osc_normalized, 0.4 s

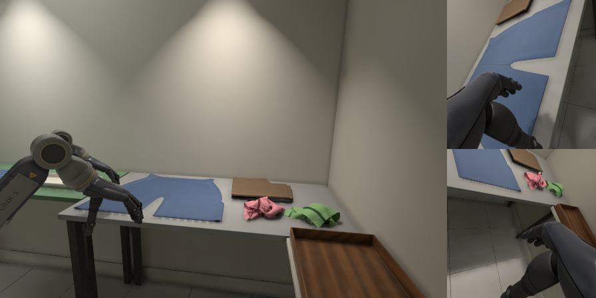R 404 -414 937, 0 0 -100, 100 8 0, 96, tips 15 -9 124, 21 103 125, 4 104 125, -12 104 122, -28 103 103. L 447 -25 896, 0 0 -100, -100 -1 0, 96, tips 15 9 124, 21 -103 125, 4 -104 125, -12 -104 122, -28 -103 103. Base. Camera 280 -1049 1259, 58 79 -21, 81 -59 2

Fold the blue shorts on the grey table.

[0.046, 0.461, -0.021, -0.003, 0.001, 0.183, -0.92, 0.000, 0.017, -0.001, -0.001, -0.017, 0.001, 0.000, -0.020, 0.000, 0.000, -0.009, 0.000, 0.000, -0.001, 0.002, 0.240, 0.352, 0.001, -0.009, -0.010, 0.047, -0.92, 0.001, -0.018, -0.001, -0.001, 0.017, 0.001, 0.000, 0.020, 0.000, 0.001, 0.026, 0.000, 0.002, 0.019, 0.011, 0.000, 0.000, 0.000]
